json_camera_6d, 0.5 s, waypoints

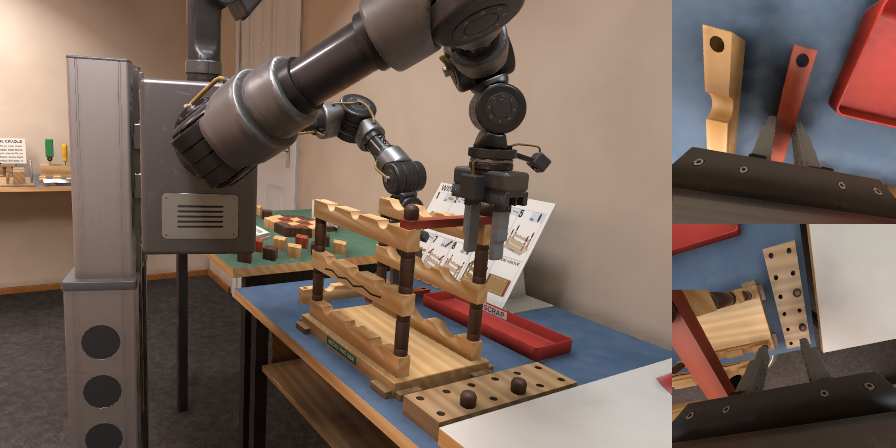R 225 36 843, -4 98 19, 49 19 -85, 44. L 155 168 1370, -5 98 19, 49 19 -85, 23. Base. Camera 439, 5 -98 -19
{"right": {"position": [0.225, 0.036, 0.843], "rotation": [0.868, -0.055, 0.494, 0.495, 0.186, -0.849], "gripper": 0.044}, "left": {"position": [0.155, 0.168, 1.370], "rotation": [0.868, -0.050, 0.494, 0.494, 0.188, -0.849], "gripper": 0.023}, "base": [0.000, 0.000, 0.000]}

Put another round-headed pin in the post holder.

{"right": {"position": [0.254, -0.056, 0.922], "rotation": [0.868, -0.052, 0.493, 0.494, 0.187, -0.849], "gripper": 0.044}, "left": {"position": [0.154, 0.172, 1.369], "rotation": [0.868, -0.052, 0.494, 0.494, 0.187, -0.849], "gripper": 0.001}, "base": [0.000, 0.000, 0.000]}
